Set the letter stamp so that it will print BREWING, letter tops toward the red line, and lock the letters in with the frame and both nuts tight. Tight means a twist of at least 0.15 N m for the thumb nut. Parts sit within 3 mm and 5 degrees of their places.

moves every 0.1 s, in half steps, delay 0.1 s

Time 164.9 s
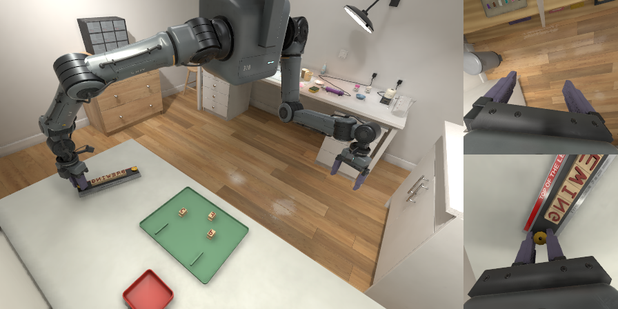C539 R360690412500600500596500471025e408564396 L629655410497599486448510585094e583623490

hold
R499500499500500500515
R499500499500500500507
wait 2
R501500501499486501500
R501500501500458500500
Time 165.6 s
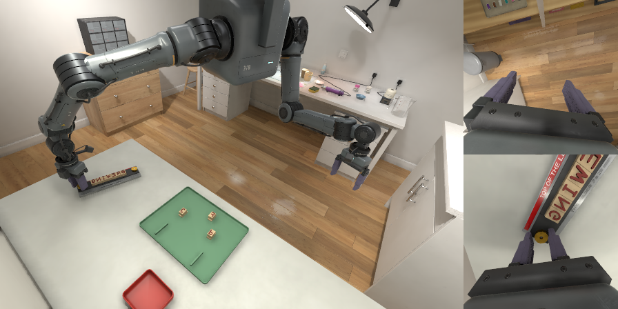C539 R360690411500600500596500472032e407564396 L629655410496599486448510585094e583623490

R500500500501430501500
R500500500501408501500
R501500501500396500500
R499500501500392500500
R499500501500392500500
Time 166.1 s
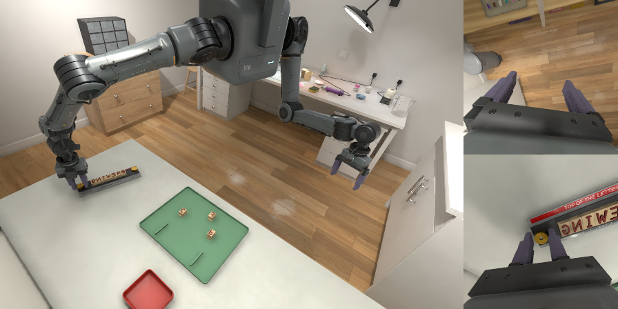C539 R360690412500600500587500549032e408564395 L629655410497599486448510585094e583623490

R501500499500390500500
R500500500501392501500e508508491
R500500500500392500500
R501500499500392500500
R499500501501392501500
